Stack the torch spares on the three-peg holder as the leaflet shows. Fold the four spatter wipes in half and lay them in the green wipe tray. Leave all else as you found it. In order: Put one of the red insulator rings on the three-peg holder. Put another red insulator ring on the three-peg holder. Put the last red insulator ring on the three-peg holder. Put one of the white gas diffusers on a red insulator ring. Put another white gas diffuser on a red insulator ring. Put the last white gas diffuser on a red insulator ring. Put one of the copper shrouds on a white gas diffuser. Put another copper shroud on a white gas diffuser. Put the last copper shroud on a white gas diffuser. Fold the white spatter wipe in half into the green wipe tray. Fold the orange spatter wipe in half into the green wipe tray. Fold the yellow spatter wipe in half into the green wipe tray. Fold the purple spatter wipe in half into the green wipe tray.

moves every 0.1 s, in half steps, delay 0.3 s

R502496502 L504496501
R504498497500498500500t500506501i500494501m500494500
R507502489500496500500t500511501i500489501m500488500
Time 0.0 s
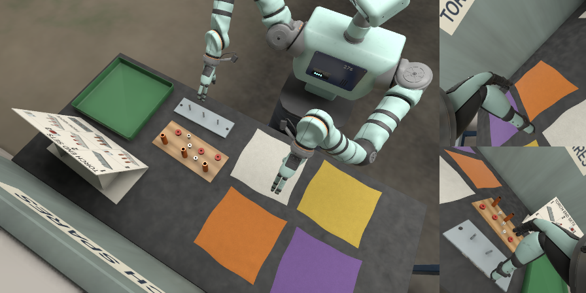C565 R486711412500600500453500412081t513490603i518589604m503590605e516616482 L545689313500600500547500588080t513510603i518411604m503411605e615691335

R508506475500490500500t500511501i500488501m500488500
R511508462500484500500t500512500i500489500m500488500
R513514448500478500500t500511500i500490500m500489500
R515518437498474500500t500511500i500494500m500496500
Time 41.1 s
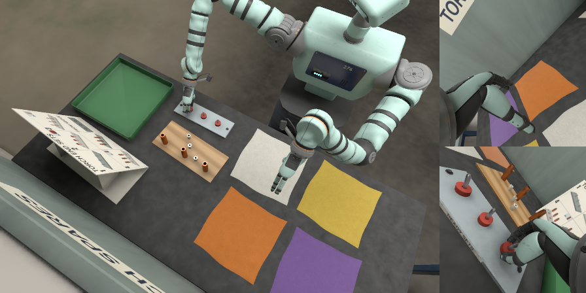C565 R464748415500600500469500405021t513521604i517555605m503555605e491648480 L546689313500600500547500588080t513510603i518411604m503411605e615691336

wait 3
Rt500509498i500494499m500498500
Rt500503500i500498500m500499500
Rt500499500i500501500m500501500
hold
Rt500498500i500502500m500502500
Rt500498500i500502500m500503500
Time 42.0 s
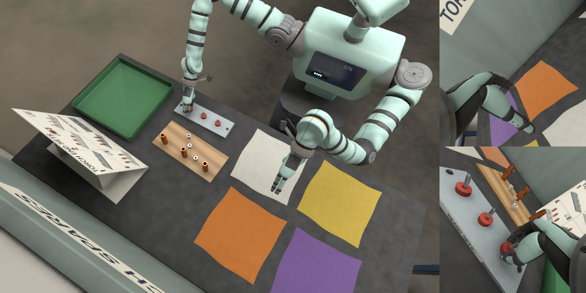C565 R464748415500600500469500405023t512520605i518556606m503555605e491648480 L546689313500600500547500588080t513510603i518411604m503411605e615691336

Rt500495500i500506500m500505500
Rt500494500i500508500m500508500
hold
hold
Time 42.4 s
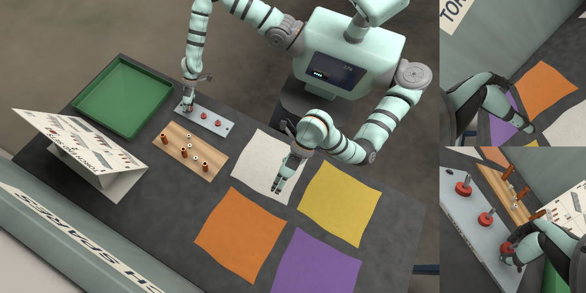C565 R464748415500600500469500405027t512518605i517558606m503558605e491648480 L546689313500600500547500588080t513510603i518411604m503411605e615691336

hold
hold
hold
hold
R502490500t500502500i500498500m500498500
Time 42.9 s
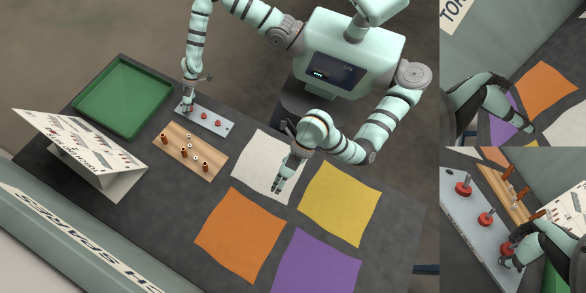C565 R464748415500600500469500405040t512513605i518565606m503565605e491648480 L546689313500600500547500588080t513510603i518411604m503411605e615691336

R502480500
R504466501
R504454501
R504442499
R501432496
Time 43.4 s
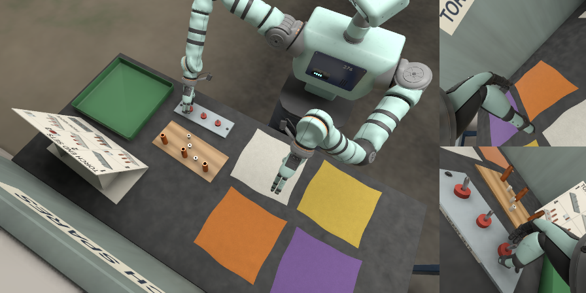C565 R464745415500600500468500405037t512514605i517564606m503564605e492646480 L545689313500600500547500588080t513510603i518411604m503411605e615691336

R502436484
R503450467500504500500e507470477
R503468447500508500500e493476451
R502484431500510500500e486482431
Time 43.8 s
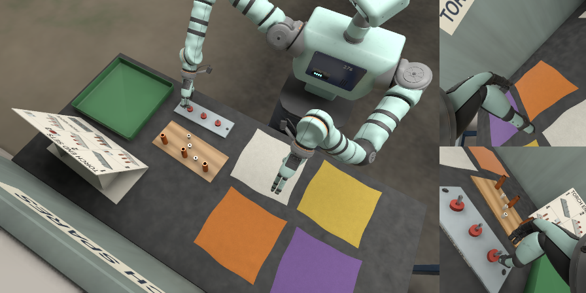C565 R464734414500600500468500405036t512515605i517563606m503563605e496639482 L546689313500600500547500588080t513510603i518411604m503411605e615691336

R501492423500512500500e492474400
R504496417498512500500
R510500414498512500500
R509506420498512500500
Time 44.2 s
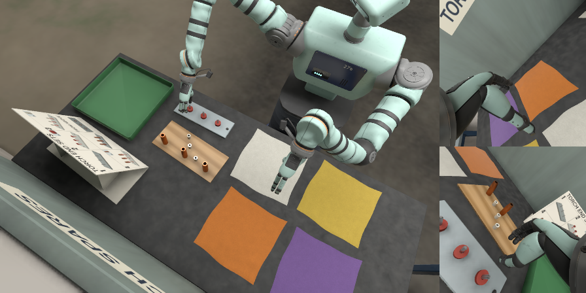C565 R464727402500600501462501407036t512515605i517563606m503563605e496632472 L545689313500600500547500588080t513510603i518411604m503411605e615691336

R505520437498508500500e504516417
R504536457498504500500e487536453
R501550480e478548473
R499560496498502502500e475554481
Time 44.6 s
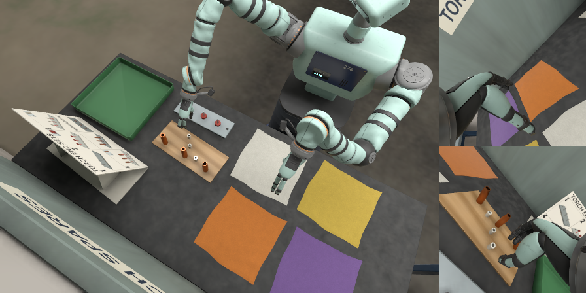C565 R465729384501600501455501411036t512515605i517563606m503563605e499626444 L546689313500600500547500588080t513510603i518411604m503411605e615691336

R500556502
R500542502
R502528500
R502518502
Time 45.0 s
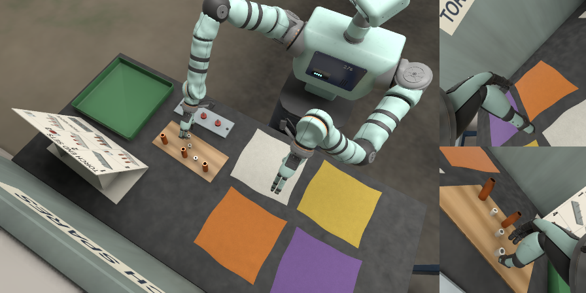C565 R465742379501600501453501412036t512515605i517563606m503563605e495636436 L545689313500600500547500588080t513510603i518411604m503411605e615691336

R502506502
hold
hold
hold
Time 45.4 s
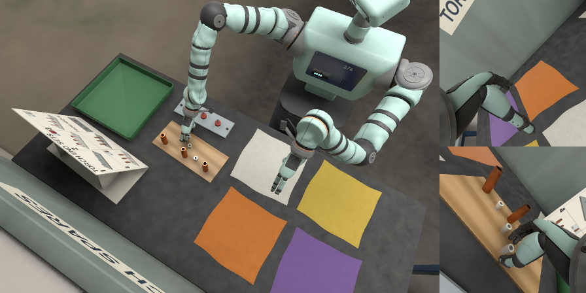C565 R465748379500600500453500412036t512515605i517563606m503563605e493642434 L546689313500600500547500588080t513510603i518411604m503411605e615691336

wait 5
Rt500502500i500498500m500499500
Rt500505500i500494500m500495500
Rt500505500
Rt500505500i500494500m500495500
Rt500505500i500494500m500495500
Rt500505500i500494500m500495500
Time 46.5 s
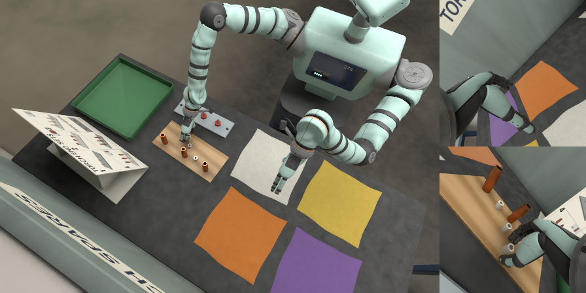C565 R465748379500600500453500412033t513516605i517561606m503562605e493642434 L545689313500600500547500588080t513510603i518411604m503411605e615691336

Rt500505500i500494500m500495500
Rt500505500i500494500m500495500
Rt500505500i500494500m500495500
Rt500506500i500493500m500495500
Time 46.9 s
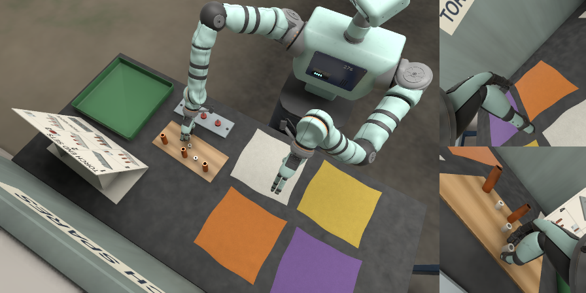C565 R465748379500600500453500412021t513522605i517554606m503556605e493642434 L545689313500600500547500588080t513510603i518411604m503411605e615691336

Rt500501499i500498499m500495500
Rm500495500
Rt501507498i500494498m501499499
Rt501513497i500492498m501499499
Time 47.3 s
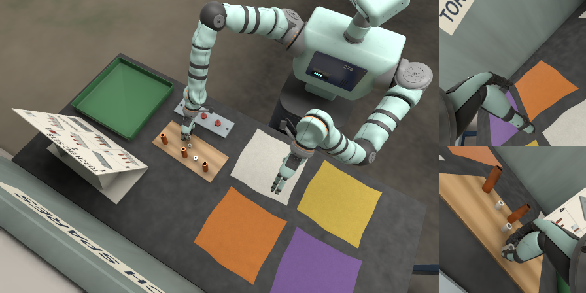C565 R465748379500600500453500412011t512526605i518549606m503550605e493642434 L546689313500600500547500588080t513510603i518411604m503411605e615691336

hold
Rm500497498
Ri499492497
hold
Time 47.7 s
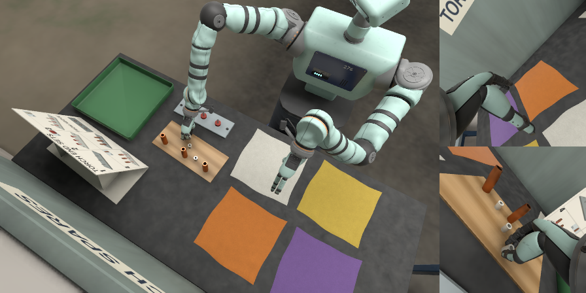C565 R465748379500600500453500412009t513526605i518547606m504549605e493642434 L545689313500600500547500588080t513510603i518411604m503411605e615691336

hold
Rt501511496
Rm500496498
Rt502512496
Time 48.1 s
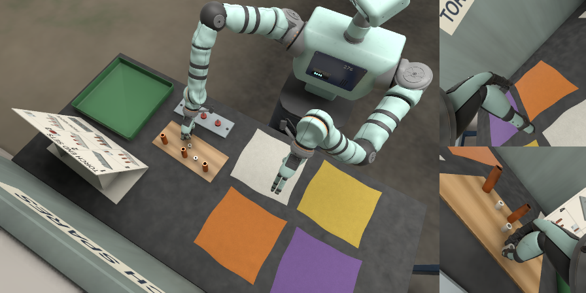C565 R465748379500600500453500412008t513528605i519546606m503550605e493642434 L546689313500600500547500588080t513510603i518411604m503411605e615691336

hold
Ri499492497
R502494502
R502488502
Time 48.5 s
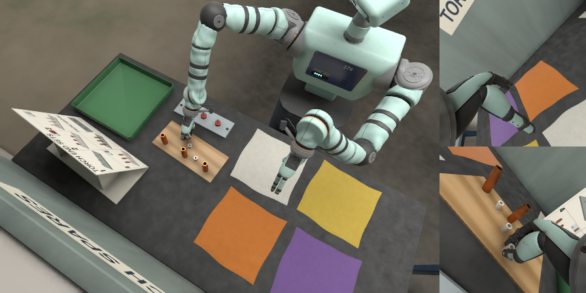C565 R465748379500600500453500412008t513528604i519546606m503549605e493642434 L546689313500600500547500588080t513510603i518411604m503411605e615691336

R504476501t501512496m501495498
R504462501t501513496
R504448501i498491496
R503438504
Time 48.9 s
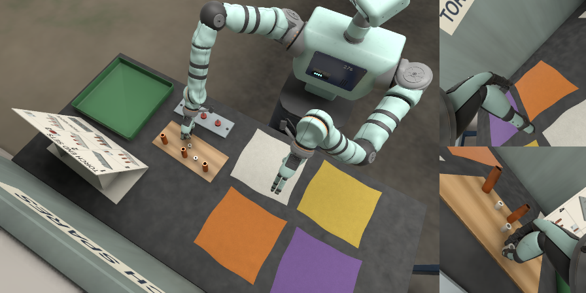C565 R465748379500600500453500412007t513528604i519546606m503549605e493642435 L545689313500600500547500588080t513510603i518411604m503411605e615691336

R501434510t502513496
R501442522500496500500i499492497
R503456536500492500500
R501474552500490500500
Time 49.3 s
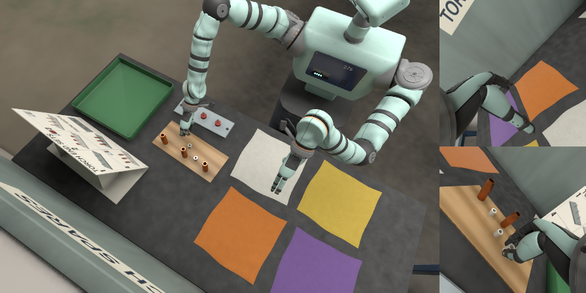C565 R465738379500600500453500412007t512528604i518546605m503549605e496634438 L546689313500600500547500588080t513510603i518411604m503411605e615691336

R501486564500486500500
R502494572502484500500
R501498577502484502500e492528598
R502498572500486502500t500512496i500495498m500493497e498532597
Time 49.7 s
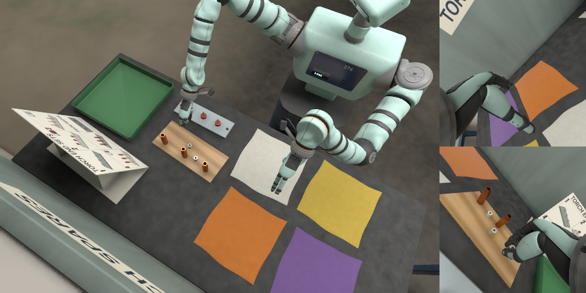C565 R465728387500600499457500410005t514529604i517543605m503550605e496629450 L546689313500600500547500588080t513510603i518411604m503411605e615691336

R503500566500488500500e505526580
R505500560502488500500
R503498552502488500500
R502498540502492500500
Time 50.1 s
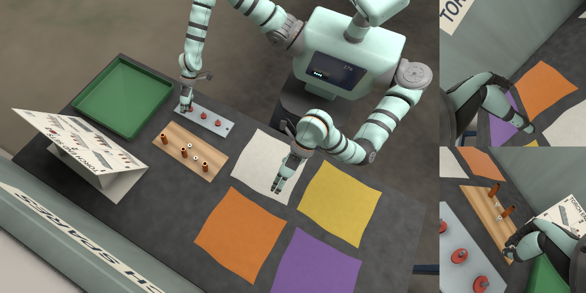C565 R465729403499600499468499405005t514529604i517543605m503550605e495633472 L545689313500600500547500588080t513510603i518411604m503411605e615691336

R500498526500496500500
R500496514
hold
R503496504
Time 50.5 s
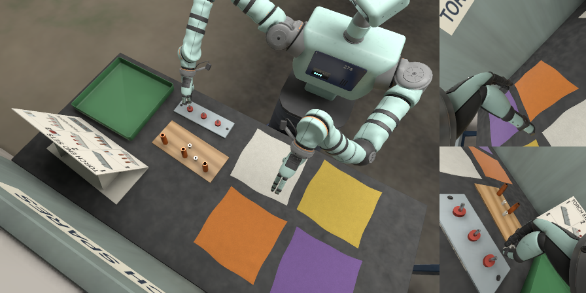C565 R465729413500600500477500403005t514529604i518543605m503550605e498636482 L546689313500600500547500588080t513510603i518411604m503411605e615691336

hold
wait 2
Rt499512496i499496498
hold
hold
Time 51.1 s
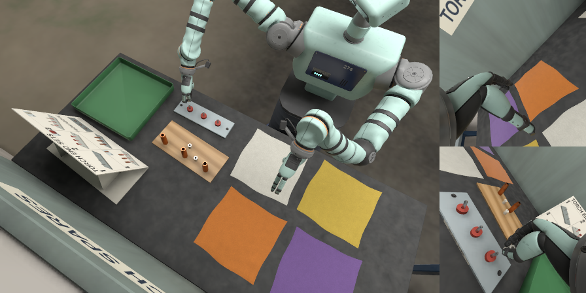C565 R465730415500600500477500403005t514529604i518543605m503550605e498636484 L546689313500600500547500588080t513510603i518411604m503411605e615691336

hold
R504506501500500502500t499512496i500496499m501492496
R506518499499500506500
R506522499499500508500
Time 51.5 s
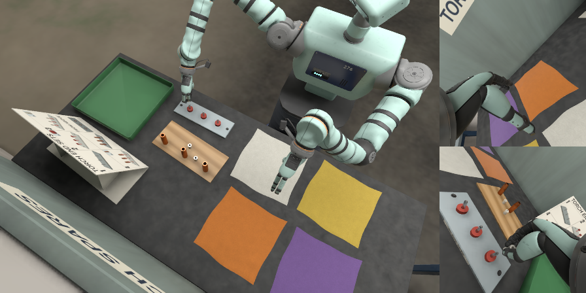C565 R465729415500600500477500403005t513529604i517544604m503550605e498636484 L546689313500600500547500588080t513510603i518411604m503411605e615691336

R506520499499500506500
R504510501499500504500
R504500501
hold
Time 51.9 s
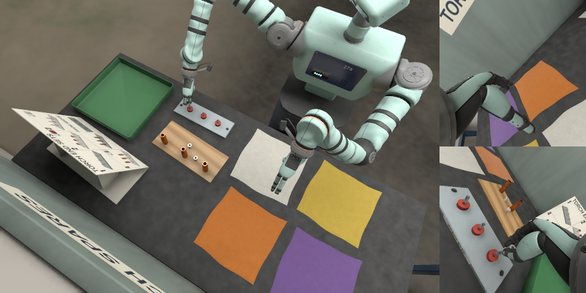C565 R465734415496600499477499403005t513529604i518544605m503550605e497638483 L546689313500600500547500588080t513510603i518411604m503411605e615691336

hold
hold
hold
R502498502
hold
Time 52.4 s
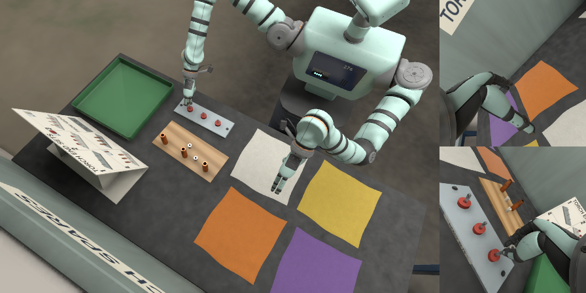C565 R466735415495600499477498403005t513529604i518543605m503550605e496639483 L546689313500600500547500588080t513510603i518411604m503411605e615691336

hold
R502498502
R502500502
R502504502
R502508502
R502510500
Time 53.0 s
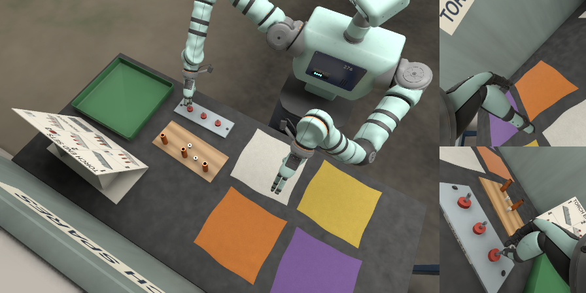C565 R466735415495600499477498403005t513529604i518543605m503550605e496639483 L546689313500600500547500588080t513510603i518411604m503411605e615691336

R504510501
R504512501t498512496i500497499
R502512502
R502512502
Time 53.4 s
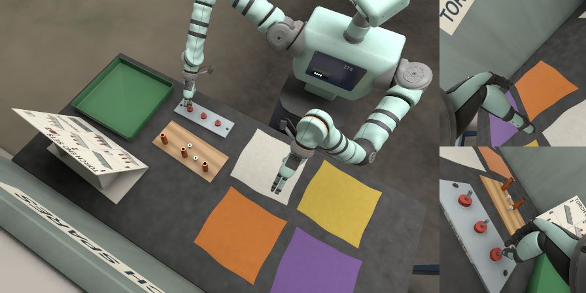C565 R465738415495600499477498403005t513529604i518543605m503550605e495641482 L546689313500600500547500588080t513510603i518411604m503411605e615691336

R502510502
R502510502
R502508500
R502506500
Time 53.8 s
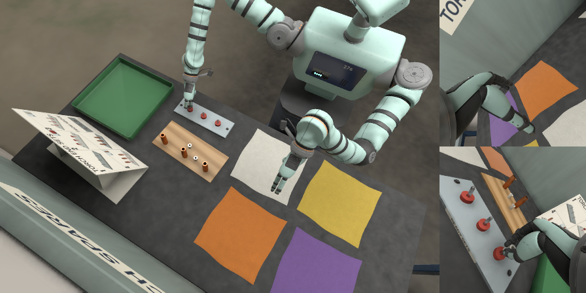C565 R466741415495600499477498403005t512529604i518543605m503550605e494643482 L546689313500600500547500588080t513510603i518411604m503411605e615691336

R502502502
R502500502
hold
hold
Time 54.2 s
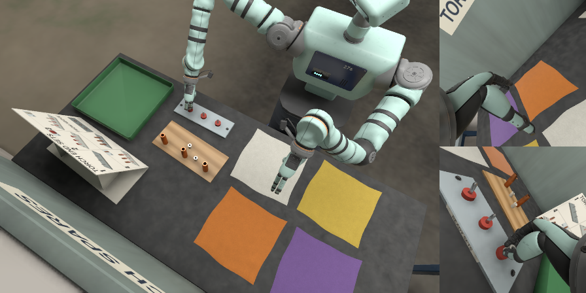C565 R466744415495600499477498403005t512529604i518543605m503550605e493645481 L546689313500600500547500588080t513510603i518411604m503411605e615691336

hold
hold
hold
hold
hold
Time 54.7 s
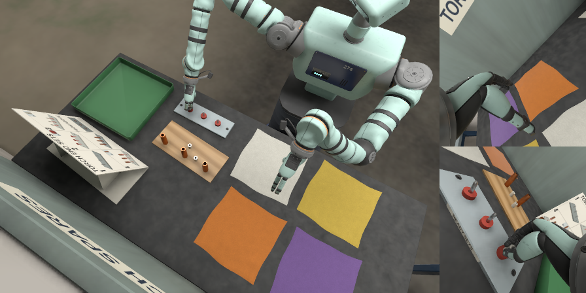C565 R466744415495600499477498403005t512529604i518543605m503550605e493645481 L546689313500600500547500588080t513510603i518411604m503411605e615691336

hold
Rt499507498i500499500m501495498
Rt500501500i500499500m500499500
Rt500499500i500501500m500501500
Rt500499500i500502500m500501500
Rt500498500i500503500m500502500
Rt500498500i500503500m500503500
Rt500492500i500513500m500508500
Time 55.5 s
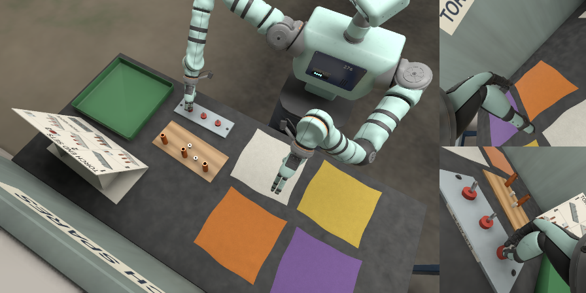C565 R466744415495600499477498403008t512527605i518544605m503551605e493645481 L546689313500600500547500588080t513510603i518411604m503411605e615691336

Rt500489500i500517500m500511500
Rt501491500m501508500
hold
hold
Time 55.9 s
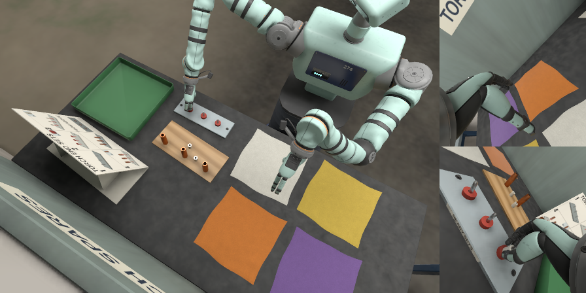C565 R466744415495600499477498403018t512523605i518551605m503556605e493645481 L546689313500600500547500588080t513510603i518411604m503411605e615691336

hold
hold
hold
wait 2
R502490502500498500500
